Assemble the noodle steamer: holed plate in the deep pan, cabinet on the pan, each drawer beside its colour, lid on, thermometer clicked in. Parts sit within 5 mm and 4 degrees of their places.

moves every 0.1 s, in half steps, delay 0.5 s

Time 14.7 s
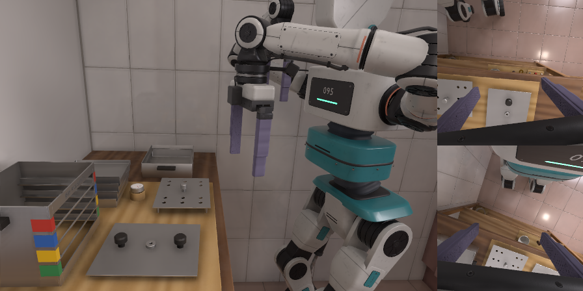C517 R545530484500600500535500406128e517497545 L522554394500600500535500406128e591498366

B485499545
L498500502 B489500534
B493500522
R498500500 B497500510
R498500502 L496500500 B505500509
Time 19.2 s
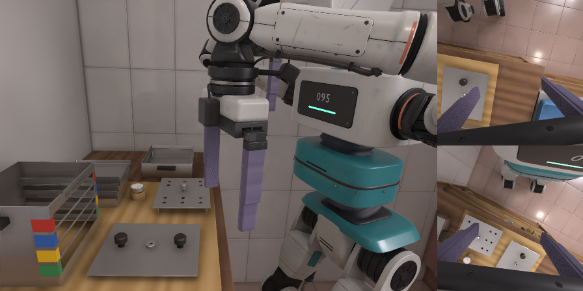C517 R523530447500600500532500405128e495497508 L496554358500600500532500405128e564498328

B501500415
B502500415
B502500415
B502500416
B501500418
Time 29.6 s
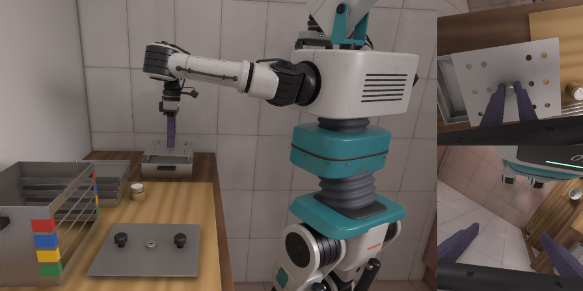C517 R583518525500600500411500454128e639485561 L451584517497600495506495400021e461503447

hold
hold
hold
L495516508500500502500
L493536517
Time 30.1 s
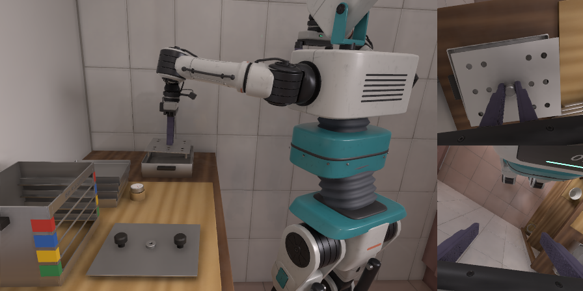C517 R583518525500600500411500454128e639485561 L449587530495600495506496400021e464505460

L495544514
L498540506
L498532500
L500522500
L506512504
L509506509
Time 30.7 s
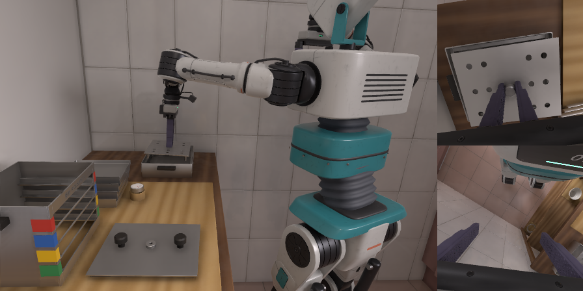C517 R583518525500600500411500454128e639485561 L448592532495600495506495400021e465509463

L505508506504500496500
L502512502507500493500
L498516498507500493500
L498518498504500496500
L498518498502500498500
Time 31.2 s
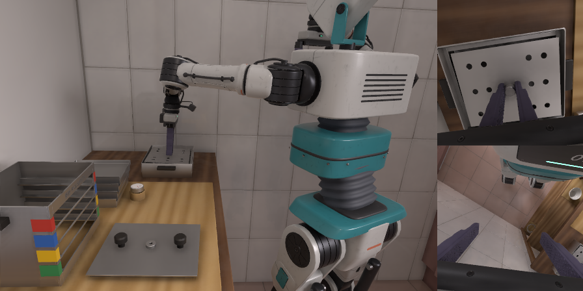C517 R583518525500600500411500454128e639485561 L448599533495600495506496400021e466511465

L498514498
hold
hold
hold
L500500500500500500519
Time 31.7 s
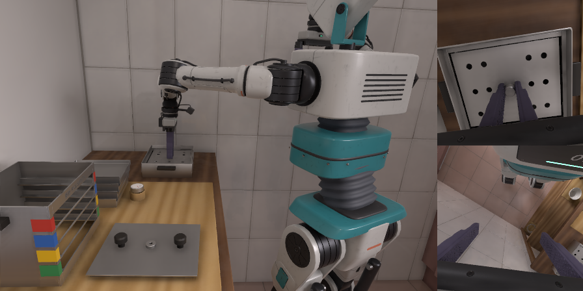C517 R583518525500600500411500454128e639485561 L448603533499600500506500400021e465514463

hold
hold
hold
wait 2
L500496500
Re500500500 L500468498e497478494
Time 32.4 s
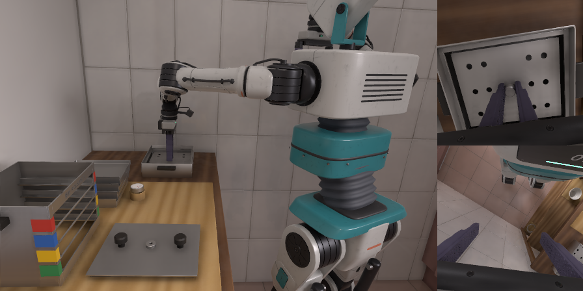C517 R583518525500600500411500454128e639485561 L448605533499600500506500400021e465515463

L499438490500496500500
L492430451500478498500
L484442408500460494500
L478458382500454494500
L478472374500454494500
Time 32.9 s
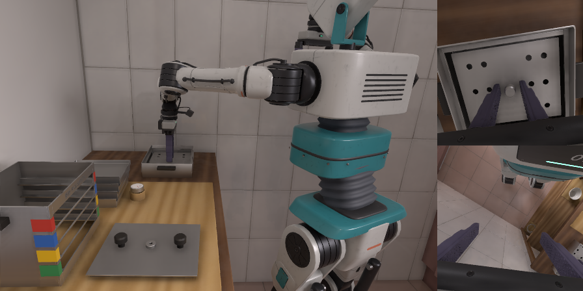C517 R583518525500600500411500454128e639485561 L448604533499600500506500400040e464513462

L480482374500458494500
L478486374500460494500
L479488372500462496500
L481490372502462496500
L483490372502462496500
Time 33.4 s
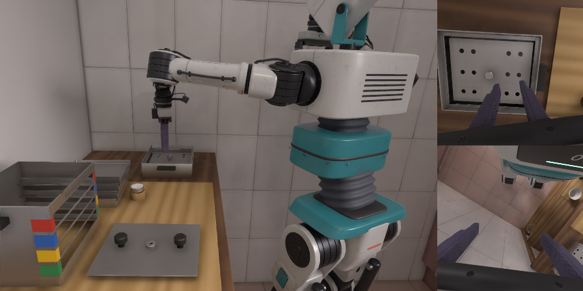C517 R583518525500600500411500454128e639485561 L444588512502600501534501406040e459507436

L483488372500464496500
L487486372500464496500e554540408
L488482375502464496500e561544413
L490476375502464496500e562542427
L490470375500466498500e561536439
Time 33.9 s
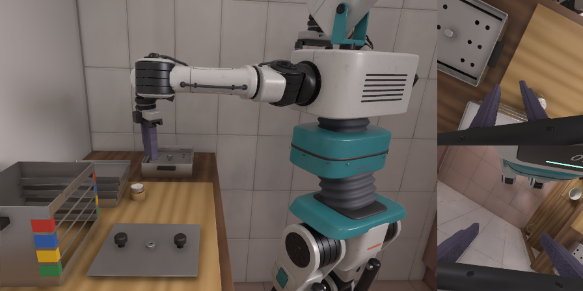C517 R583518525500600500411500454128e639485561 L439585481505600505564501423040e463512407

L490462379502466498500e559512445
L490454381502464498500e554476448
L484446384502464498500e550448454
L473440391502466498500e535440469
L456444396502466498500e517446483
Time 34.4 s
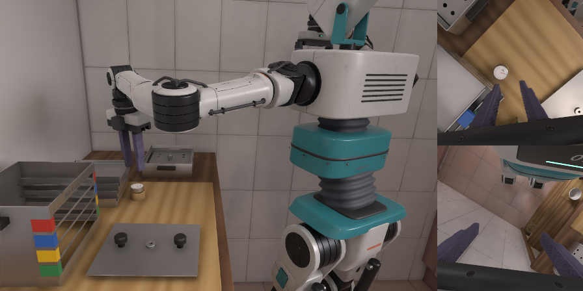C517 R583518525500600500411500454128e639485561 L436579443505599511588500453040e483525378

Re502500500 L446452405502466498500e502452498
L448466423502468500500e494458505
L456482444502474502500
L472492472500486502500
hold
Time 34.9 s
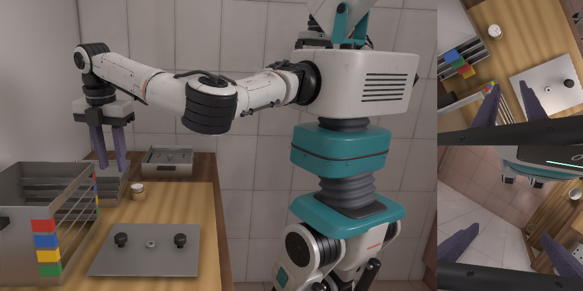C517 R583518525500600500411500454128e639485561 L430565411502599515599500484040e494514368

hold
hold
L498532498
L496566498
L496584498
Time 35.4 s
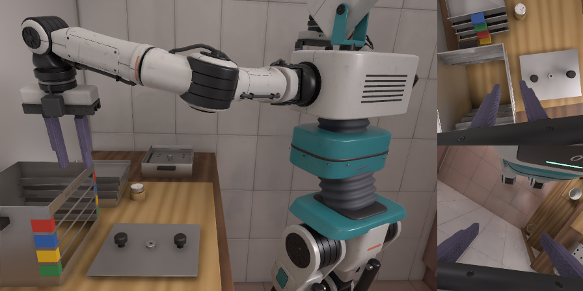C517 R583518525500600500411500454128e639485561 L420558395499598518600500506040e492508369

L500588498
L500574500e502522496
L500554500
L500530500
R500500500
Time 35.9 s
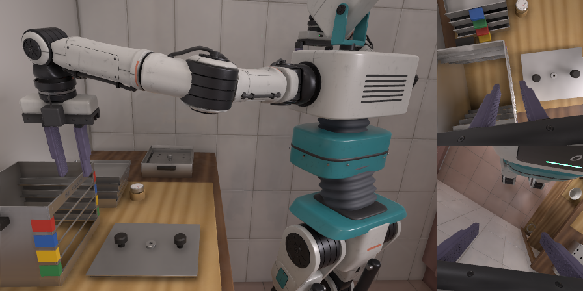C517 R583518525500600500411500454128e639485561 L419568395499599517600500506040e493510368

hold
hold
L500500500500500500460
hold
hold
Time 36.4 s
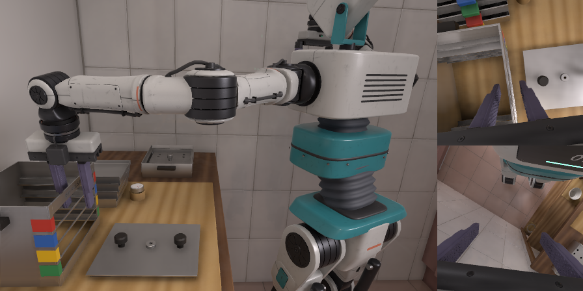C517 R583518525500600500411500454128e639485561 L419583395499598517600500506040e494514368

hold
hold
hold
L498496500
L498478500
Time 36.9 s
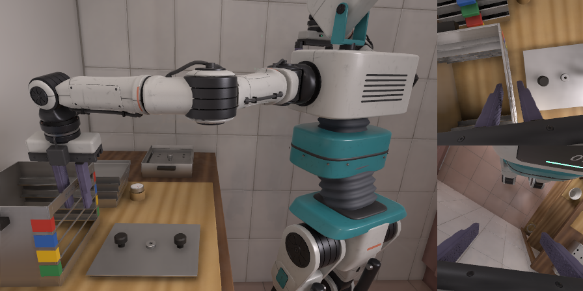C517 R583518525500600500411500454128e639485561 L419583395499598517600500506008e494514368

L500456500
L498432502
L498416502e506486497
L498426500
L498446500
L498470500
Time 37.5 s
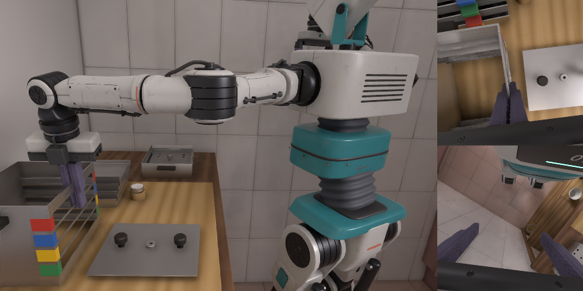C517 R582518524500600500411500454128e639485561 L420581395502598517600497506003e493512369

hold
hold
L510480525
L524462554
L537448581e511498493
